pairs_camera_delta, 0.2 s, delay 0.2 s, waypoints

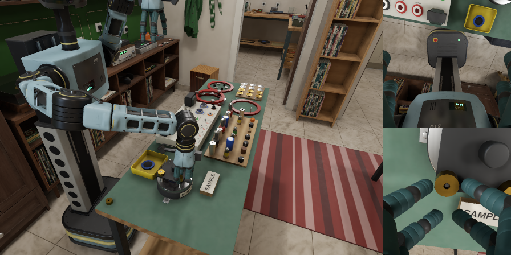R -24 174 773, -3 83 56, 19 -54 82, 28, tips 18 -21 130, 19 22 131, -19 13 128, -19 -13 128. L -134 -337 800, -3 83 56, -19 54 -82, 112, tips 19 66 131, 19 -66 131, -19 -66 131, -19 66 131. Base. Camera 680, 3 -83 -56

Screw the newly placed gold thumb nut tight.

R: position x=-6 y=-10 z=+14 rotation rx=+1.7 ry=-47.9 rz=-32.1 grip=-8 thumb thumb_x=+0 thumb_y=+3 thumb_z=+1 index index_x=+0 index_y=-4 index_z=+1 middle middle_x=+0 middle_y=+3 middle_z=+4 ring ring_x=+0 ring_y=-3 ring_z=+4 | L: position x=+0 y=+0 z=+0 rotation rx=-0.1 ry=+0.0 rz=-0.1 | base forward=+0 left=+0 turn_left=+0.0
